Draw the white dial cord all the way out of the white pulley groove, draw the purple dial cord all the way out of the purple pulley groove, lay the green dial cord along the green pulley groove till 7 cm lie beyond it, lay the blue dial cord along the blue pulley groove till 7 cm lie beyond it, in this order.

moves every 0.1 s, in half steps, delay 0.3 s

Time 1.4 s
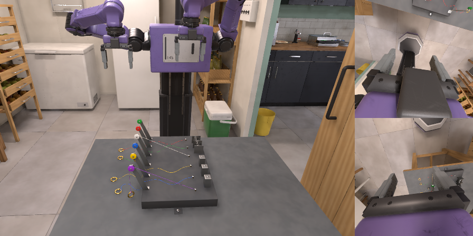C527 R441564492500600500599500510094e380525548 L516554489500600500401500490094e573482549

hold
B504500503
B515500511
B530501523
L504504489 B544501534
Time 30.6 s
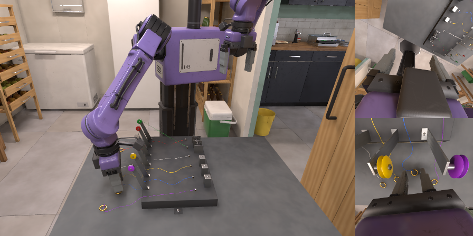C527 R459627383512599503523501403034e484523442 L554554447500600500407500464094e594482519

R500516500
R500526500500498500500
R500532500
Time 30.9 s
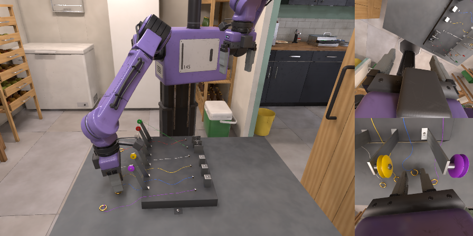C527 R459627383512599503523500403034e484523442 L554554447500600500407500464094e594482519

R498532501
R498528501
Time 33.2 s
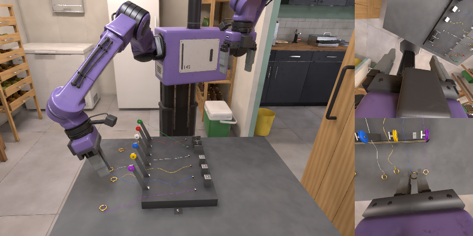C527 R451604379544590495517487402021e461511444 L554554447500600500407500464094e594482519

R528416579492504461500
R517454608494502469500
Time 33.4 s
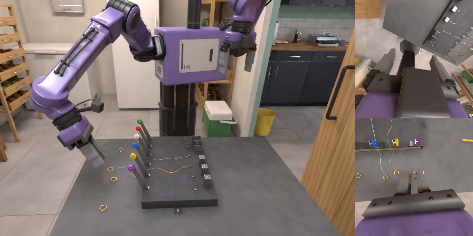C527 R451594379555583492513482402021e455507448 L554554447500600500407500464094e594482519

R504488623497500480500e482440562
R494508620499500486500e488454550
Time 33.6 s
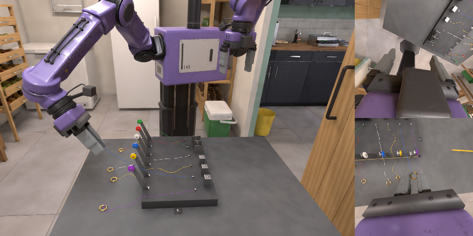C527 R453588382562577489510479403021e452501453 L554554447500600500407500464094e594482519

R492518597
R491520570
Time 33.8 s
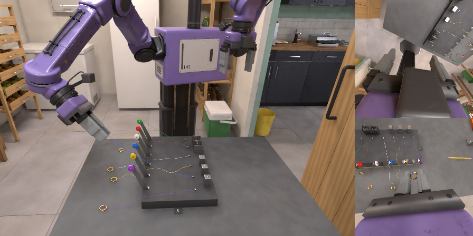C527 R454584389568572487507476403021e450496458 L554554448500600500407500464094e594482519

R495516542
R497512525
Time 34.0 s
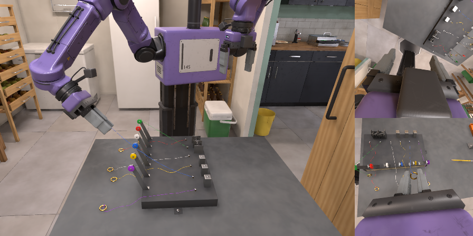C527 R454585399571569487506475403021e449493461 L554554448500600500407500464094e594482519

hold
hold
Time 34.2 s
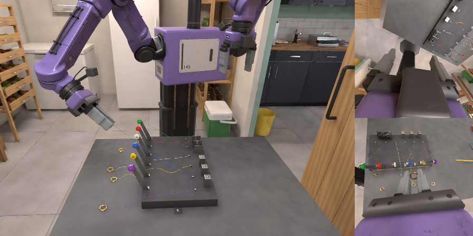C527 R453586404572568487506476403021e449492462 L554554448500600500407500464094e594482519

hold
hold
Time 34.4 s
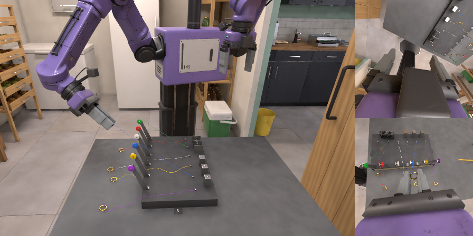C527 R453587405572568487506476403021e449492463 L554554447500600500407500464094e594482519

hold
hold
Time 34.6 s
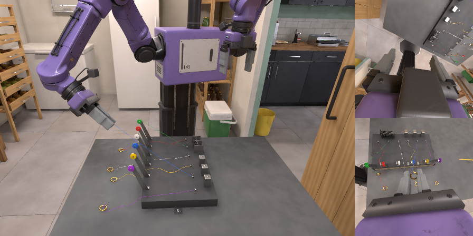C527 R453587406572569487506476403021e449492463 L554554447500600500407500464094e594482519

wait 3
R493510500
R487520503
R481532505
R478538504
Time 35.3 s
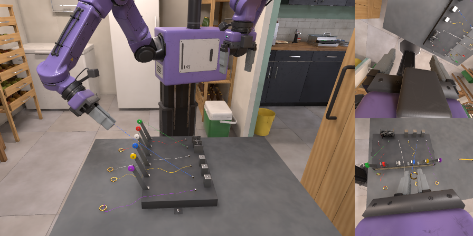C527 R453587406572569487506476403021e449492463 L554554447500600500407500464094e594482519

R478546497
R479554489
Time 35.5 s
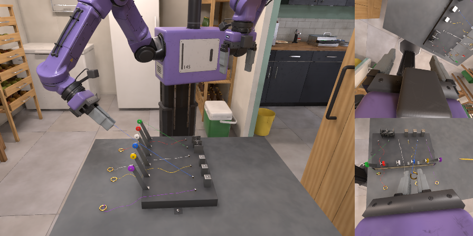C527 R452589406572569487506476403021e447493462 L554554448500600500407500464094e594482519

R482570473e480556457
R486586463e478572449
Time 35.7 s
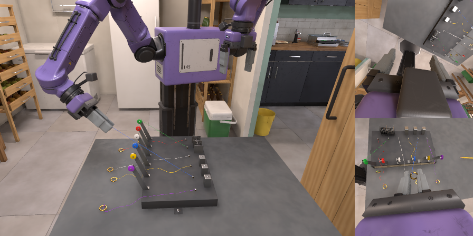C527 R450592406572568487506476403021e446495460 L554554447500600500407500464094e594482519

R502602463e484578447
R519608475e491574452
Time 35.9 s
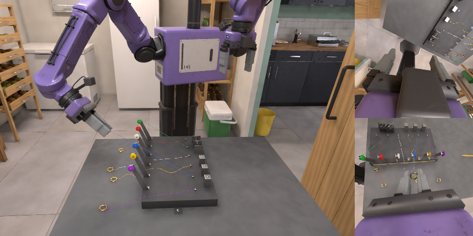C527 R448597405572568488506476403021e444498458 L554554448500600500407500464094e594482519

R544604489e504562459
R566594500e516548465
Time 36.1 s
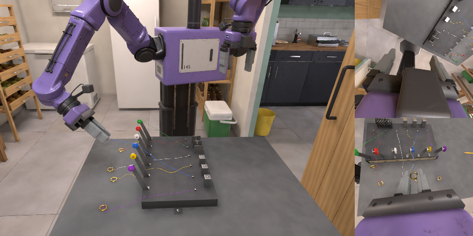C527 R448602403572568488506476403021e442504453 L554554448500600500407500464094e594482520

R585576508e528532471
R594558511
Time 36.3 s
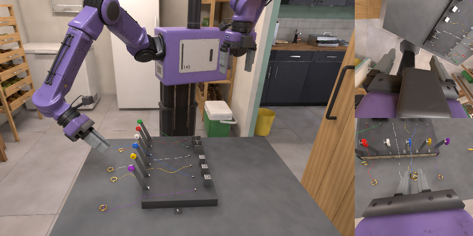C527 R449610401572568488506476403021e442510450 L554554447500600500407500464094e594482519

R585538512
R570524512
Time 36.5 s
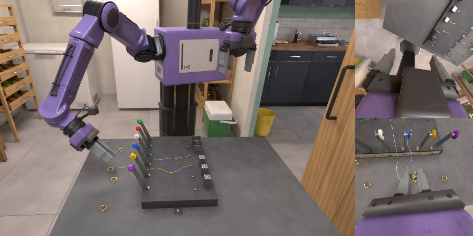C527 R455619401572568488506476403021e443513448 L554554447500600500407500464094e594482519

R546512510
hold
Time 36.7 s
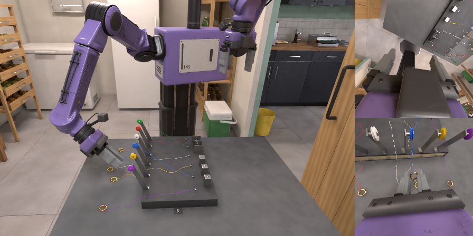C527 R461622401572568487506476403021e446514446 L554554447500600500407500464094e594482519

hold
hold
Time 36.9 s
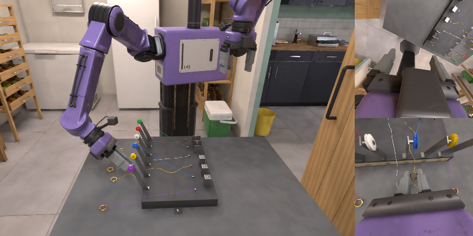C527 R466624402572569487506476403021e448513446 L554554447500600500407500464094e594482519

hold
R500500500500500500514
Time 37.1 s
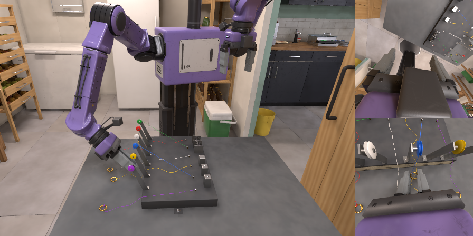C527 R468624403572569487506476403021e448513446 L554554448500600500407500464094e594482519

hold
hold
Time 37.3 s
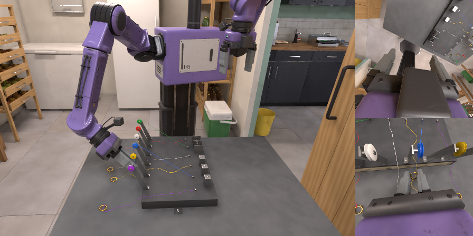C527 R468624403572569487506476403021e448513446 L554554447500600500407500464094e594482519

hold
R498498501
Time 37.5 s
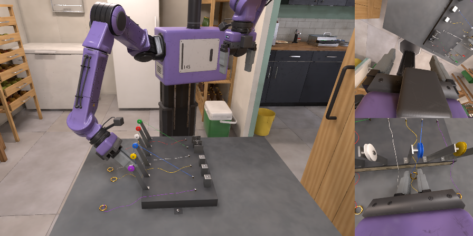C527 R468624403572569487506476403035e448513446 L554554447500600500407500464094e594482519

R493492500
R482480503
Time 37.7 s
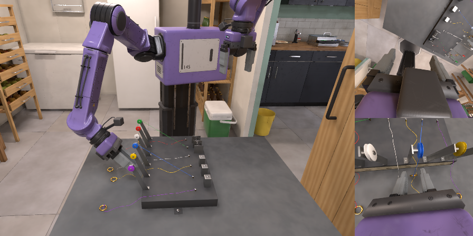C527 R468624403572569487506476403035e448513446 L554554447500600500407500464094e594482519

R464458505
R446438509e490462526
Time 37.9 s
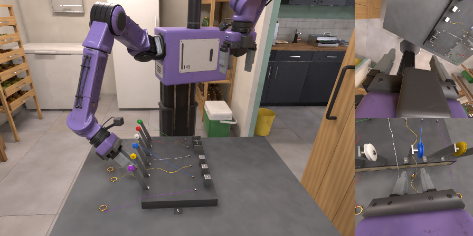C527 R468624403572569487506476403035e448513446 L554554447500600500407500464094e594482519

R430418514
R421408515
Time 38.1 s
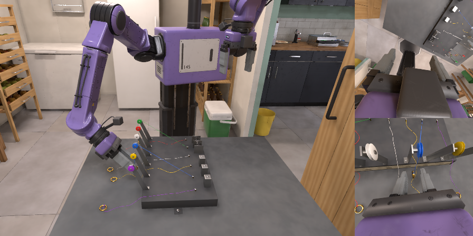C527 R467623403572569487506476403035e447512447 L554554447500600500407500464094e594482519

R418406515
R421410515
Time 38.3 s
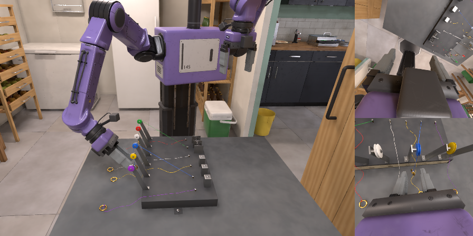C527 R463618403572569487506476403035e446508449 L554554447500600500407500464094e594482519

R436428512
R452446509e491478522
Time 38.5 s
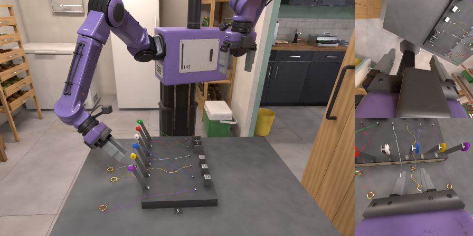C527 R457611404571569487506476403035e445504453 L554554447500600500407500464094e594482519

R472468506
hold
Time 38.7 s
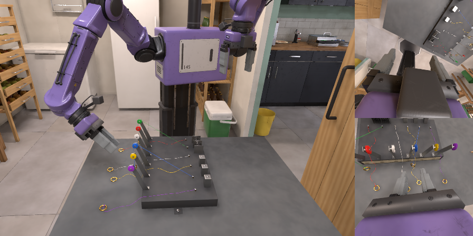C527 R450603406571569487506476403035e443501456 L554554448500600500407500464094e594482519

hold
hold
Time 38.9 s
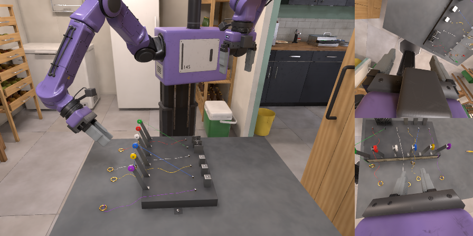C527 R447600406572569487506476403035e443500457 L554554448500600500407500464094e594482519

hold
hold
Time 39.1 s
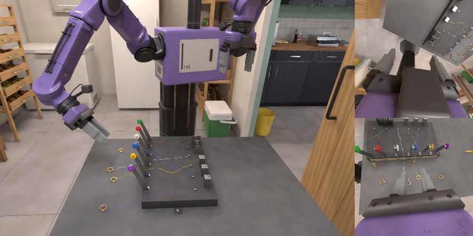C527 R446599407572569487506476403035e443499457 L554554447500600500407500464094e594482519

R500500500
hold
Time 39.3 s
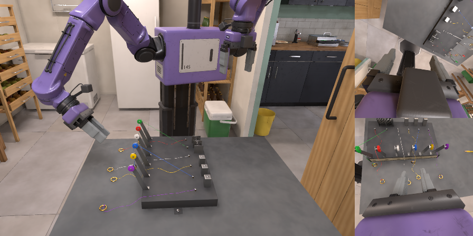C527 R446599407572569487506476403035e443499457 L554554447500600500407500464094e594482519

hold
hold
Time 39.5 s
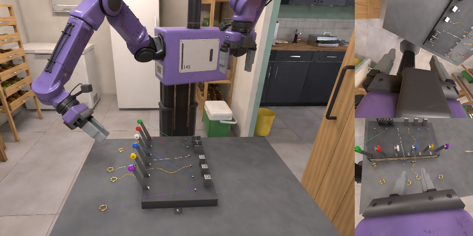C527 R446599407572569487506476403035e443499457 L554554447500600500407500464094e594482519

hold
hold
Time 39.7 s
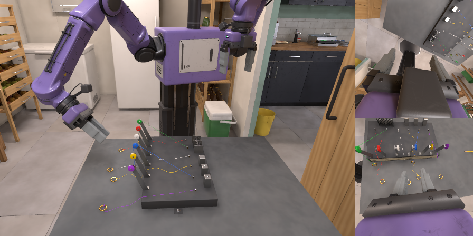C527 R446599407572569487506476403035e443499457 L554554447500600500407500464094e594482519

hold
hold
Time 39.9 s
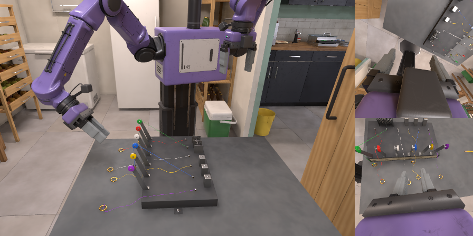C527 R446599407572569487506476403035e443499457 L554554447500600500407500464094e594482519

hold
hold
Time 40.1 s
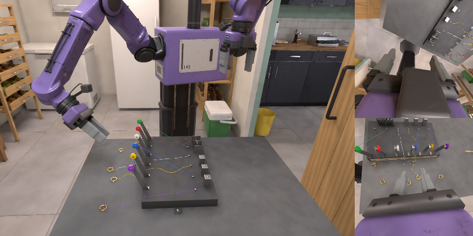C527 R446599407572569487506476403035e443499457 L554554447500600500407500464094e594482519

hold
hold
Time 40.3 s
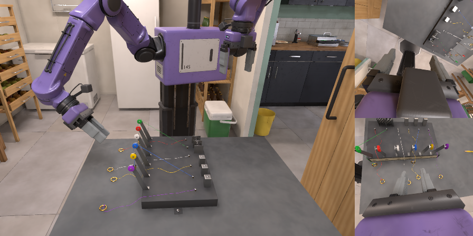C527 R446599407572569487506476403035e443499457 L554554447500600500407500464094e594482519

hold
hold
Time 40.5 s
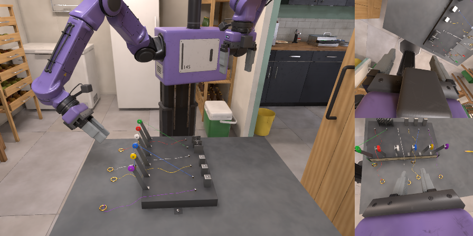C527 R446599407572569487506476403035e443499457 L554554447500600500407500464094e594482519

hold
hold
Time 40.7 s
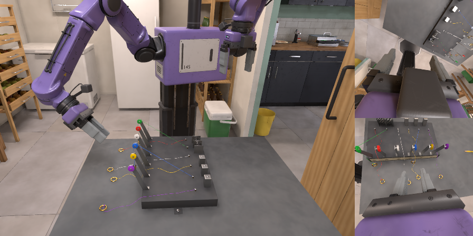C527 R446599407572569487506476403035e443499457 L554554447500600500407500464094e594482519

hold
hold
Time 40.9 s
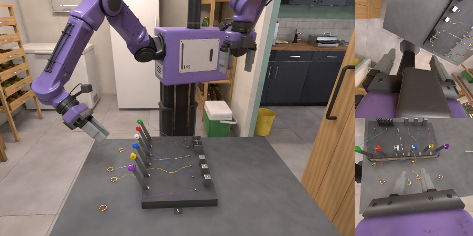C527 R446599407572569487506476403035e443499457 L554554447500600500407500464094e594482519

hold
hold
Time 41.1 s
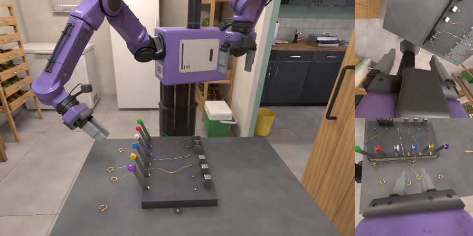C527 R446599407572569487506476403035e443499457 L554554447500600500407500464094e594482519

hold
hold
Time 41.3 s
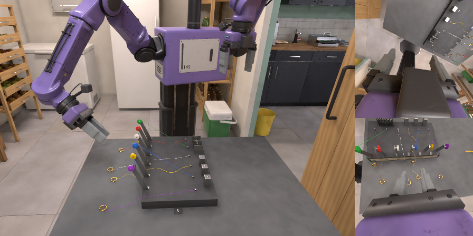C527 R446599407572569487506476403035e443499457 L554554447500600500407500464094e594482519

done
